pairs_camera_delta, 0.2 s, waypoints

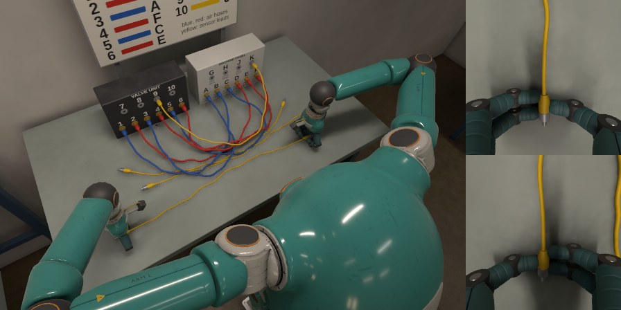R 258 -55 1074, 0 53 85, -46 -76 47, 8, tips 0 -14 127, 12 12 129, -12 12 129. L -308 227 864, -6 56 82, 50 73 -46, 9, tips 0 14 128, 12 -11 129, -12 -11 130. Base. Camera 850, 3 -56 -83

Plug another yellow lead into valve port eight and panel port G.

R: position x=+1 y=+1 z=+2 rotation rx=-0.2 ry=+0.2 rz=-0.2 grip=-8 thumb thumb_x=+0 thumb_y=+9 thumb_z=-4 index index_x=+0 index_y=-7 index_z=-3 middle middle_x=+0 middle_y=-8 middle_z=-4 | L: position x=+1 y=+1 z=+0 rotation rx=-0.2 ry=+0.1 rz=-0.1 grip=-9 thumb thumb_x=+0 thumb_y=-10 thumb_z=-5 index index_x=+0 index_y=+7 index_z=-3 middle middle_x=+0 middle_y=+8 middle_z=-4
